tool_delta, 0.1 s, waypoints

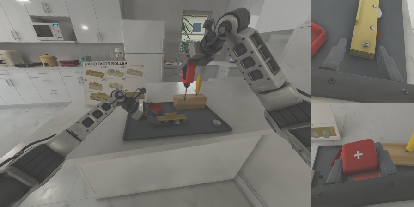R 147 71 497, -27 60 76, 94 0 33, 42. L 7 309 421, 81 58 9, 12 0 -99, 52. Base. Camera 348, 0 47 88, 100 0 0

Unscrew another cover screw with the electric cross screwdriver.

R538541550485501511490 L523500480499501501500 B500500500
